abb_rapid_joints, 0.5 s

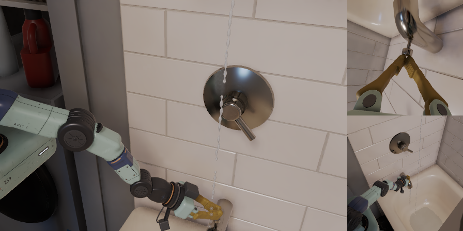R joints -28 101 49 -1 -28 1, 522 253 689, 75 41 -53, -48 88 0, 0. Torso joints 675. Camera 655 -381 1366, -32 80 -51, 93 38 1
MoveAbsJ [-28.3,101.2,49.0,-0.6,-28.4,0.7], vmax, fine, tool0;
g_MoveTo 0.0;
Set_torso [675.2];

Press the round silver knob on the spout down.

MoveAbsJ [-28.4,104.0,44.6,-0.5,-26.6,0.6], vmax, fine, tool0;
g_MoveTo 0.1;
